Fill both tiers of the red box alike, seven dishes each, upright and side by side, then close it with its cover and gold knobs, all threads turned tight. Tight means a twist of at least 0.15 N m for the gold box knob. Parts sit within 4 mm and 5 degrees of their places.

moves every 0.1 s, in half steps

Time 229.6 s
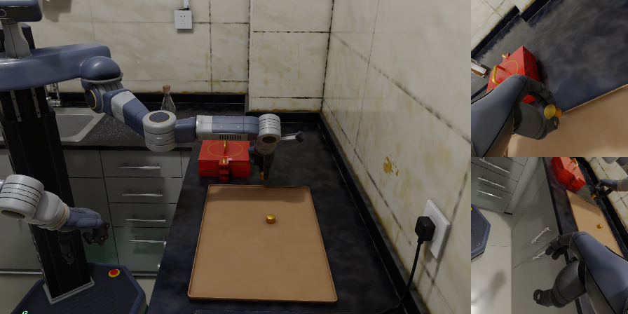C526 R412648426500600500555500584062t515508624i524585625m507585625r490540566l479539560e326607412 L523652528500600500510500401018t515465624i523433625m506431625r490459557l479459552e447601494

L415448545500474500500
L405460550500474500500r500498499l500499499e457496464
L402466551502472501500e462494470
L405472550502472501500e468494476
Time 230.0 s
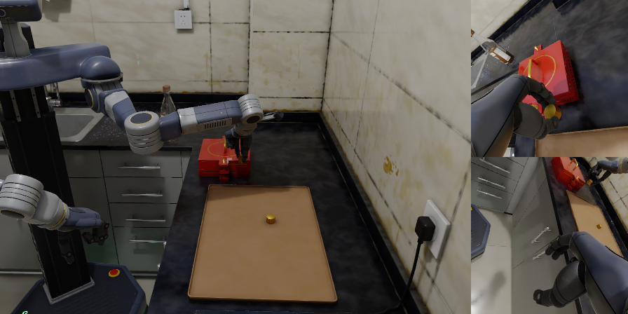C526 R412647426500600500555500584062t515508624i524585625m507585625r490540566l479539560e326607412 L504643538501600500530500405018t515465624i523433625m506431625r490457556l478458551e437599486

L413474544502476501500e474498483
L433480534501482503500e481496487
L456486525499488502500
L476492515500492500500
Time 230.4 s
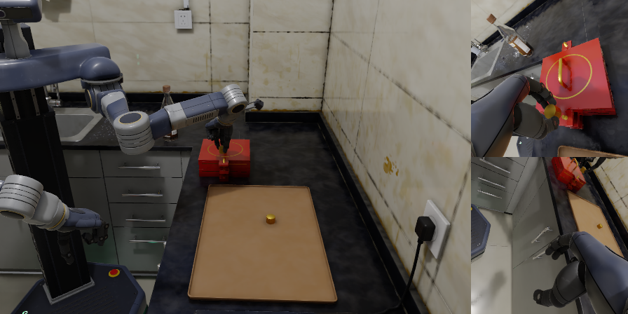C526 R412648426500600500555500584062t515508624i524585625m507585625r490540566l479539560e326608412 L489639546500600500543499410018t515465624i523433625m506431625r490457556l478458550e433598483

L492496506
hold
hold
L508508494502502505500
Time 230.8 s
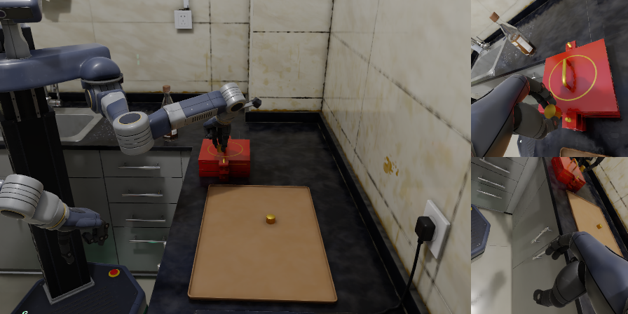C526 R412648426500600500555500584062t515508624i524585625m507585625r490540566l479539560e326608412 L488638547501600500545500411018t515465624i523433625m506431625r490457555l478458550e433598483

L517516489504502506500
L513522494503500503500
L504524499
L499520502
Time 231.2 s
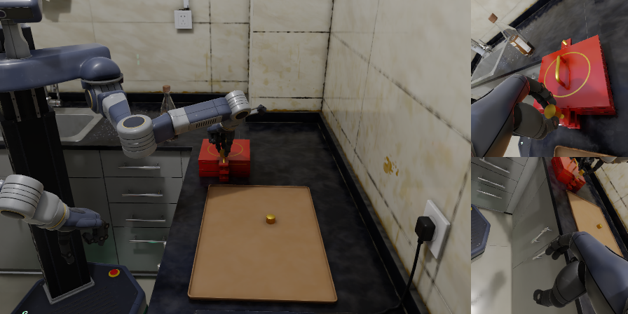C526 R412648426500600500555500584062t515508624i524585625m507585625r490540566l479539560e326608412 L491643545498600502544503410018t515465624i523433625m506431625r490457555l478458550e434601484

L497514501
L497510501
L498508499
hold
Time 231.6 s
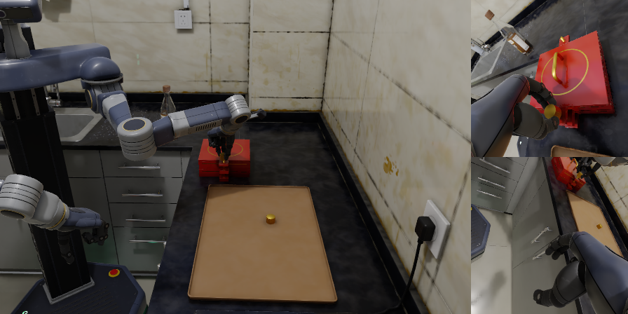C526 R412648426500600500555500584062t515508624i524585625m507585625r490540566l479539560e326608412 L491646545498600502544503410018t515465624i523433625m506431625r490457555l478458550e434603484

hold
hold
L497502501
L497508501
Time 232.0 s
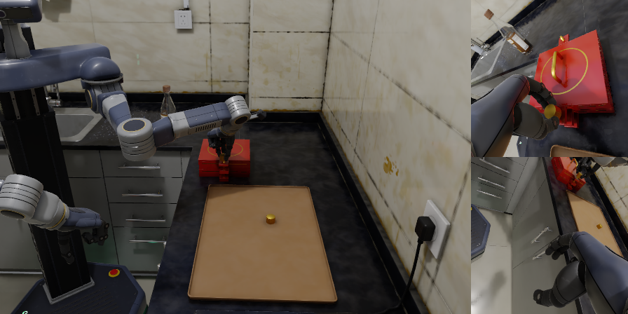C526 R412648426500600500555500584062t515508624i524585625m507585625r490540566l479539560e326608412 L491646545498600502544503410018t515465624i523433625m506431625r490457555l478458550e434603484

L497510501
L497506501500504500500t500490497
L495502502497526497500e474496485
L493502502495554496500
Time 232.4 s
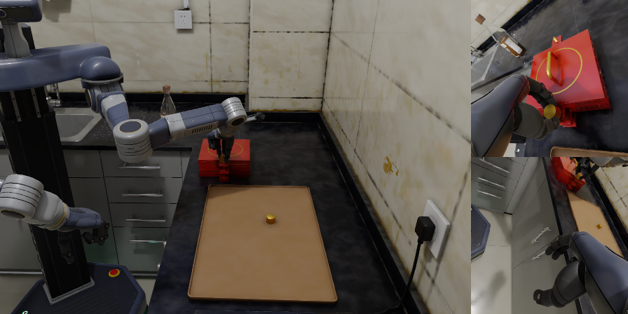C526 R412647426500600500555500584062t515508624i524585625m507585625r490540566l479539560e326607412 L491648545499600501531501405018t516466624i523433625m506432625r490457555l478458550e431604483

L491502501497578497500
L491502501498594499500e424500468
L493502502500600500500e431482472
L493502502500600500500t499489496e446460478
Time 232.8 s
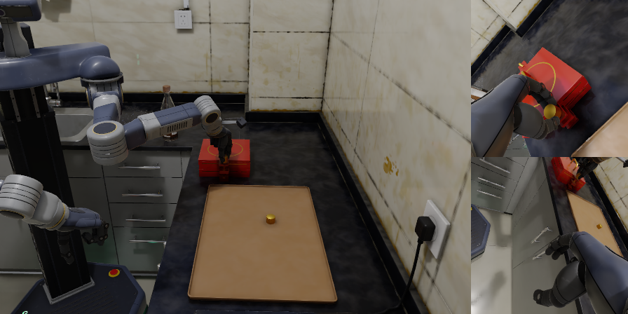C526 R412648426500600500555500584062t515508624i524585625m507585625r490540566l479539560e326607412 L490648545500600499463499407018t516465624i523433625m506432624r490457556l478458550e417602477

L492500504502588501500e467444485
L494500504503574499500
L494502504500568500500e509430503
L494502504500566500500
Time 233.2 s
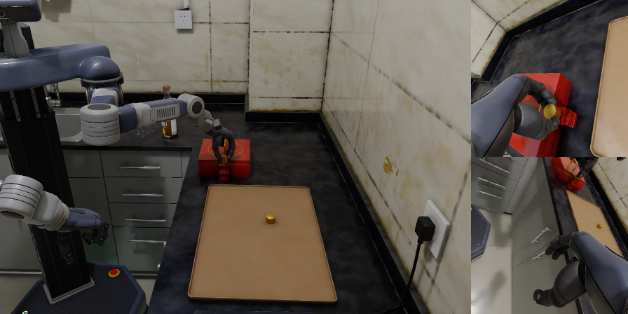C526 R412648426500600500555500584062t515508624i524585625m507585625r490540566l479539560e326607412 L489648545500600500419500441018t516465624i523433625m506432625r490457556l478458550e414589475

L494502504500566500500
L494502504500568500500
L496502507500574500500t498490497e570498530
L497502508500584500500e589502543
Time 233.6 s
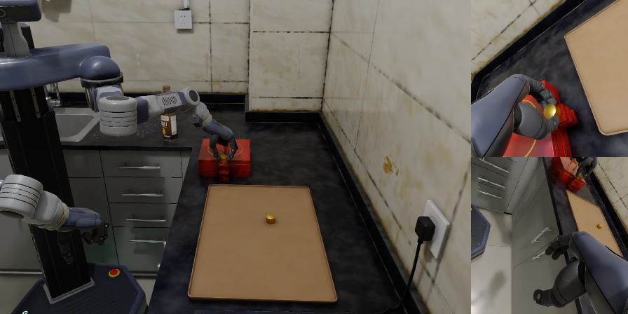C526 R412647426500600500555500584062t515508624i524585625m507585625r490540566l479539560e326607412 L489648546500600500400500491018t515465624i523433625m506432625r490457556l478458550e425585479

L497502508498592499500e601504558
L497500508498600499500e605506571
L500500506500604500500e596510579
L502502507499604502500e582508581
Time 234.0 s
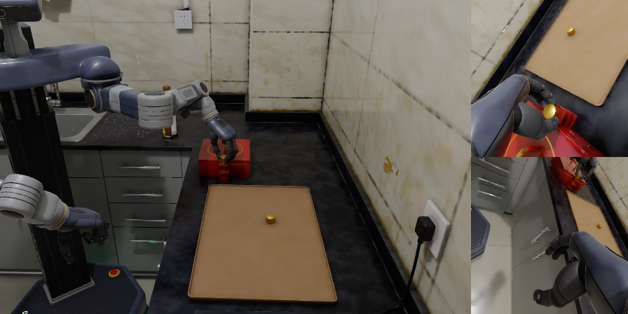C526 R412647426500600500555500584062t515508624i524585625m507585625r490540566l479539560e326607412 L489648547500600501421499561018t515465624i523433625m506432625r490457555l478458550e446586493

L500502506497596501500e563478574
L501500504497580501500e543450565
L501500504498558499500e524452546
L499500504498528499500
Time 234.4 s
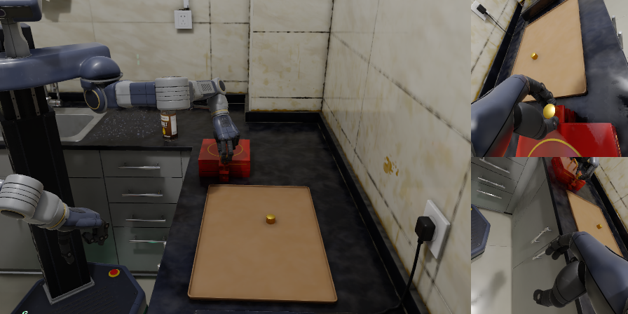C526 R412648426500600500555500584062t515508624i524585625m507585625r490540566l479539560e326607412 L490648547500600500461500592018t515465624i523433625m506431625r490457555l478458550e456579507

L499500502
hold
hold
L499498497500498500500t499494498i500503499m500503499
L500496494500492500500t500499500i500501500m500501500
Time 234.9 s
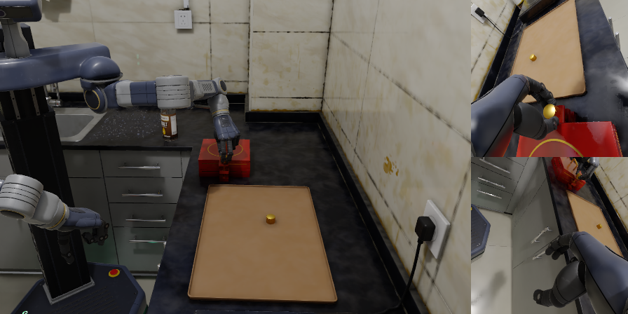C526 R412648426500600500555500584062t515508624i524585625m507585625r490540566l479539560e326607412 L490648547500600500462500592018t514465624i523433625m506432625r490457556l478458550e456578507

L500496494500470500500t500501500i500498500m500499500
L499496496500444500500t500501500i500497500m500497500e473484468
L499498497500418500500e455476451
L498498499501400498500i500499500m500499500
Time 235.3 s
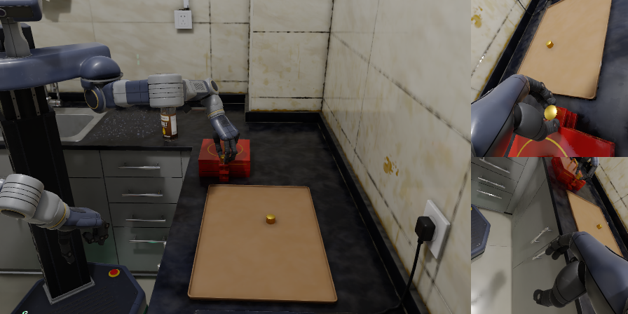C526 R412648426500600500555500584062t515508624i524585625m507585625r490540566l479539560e326607412 L490648547499600500429500571024t514469624i524431625m506429625r490457556l478458550e451575501

L496496499501394498500i500502500m500503500e416484423
L498496499500394500500t501498499m500504500
L498498499500398500500t502498499e399494430
L497498501503404499500t502498499e404484448
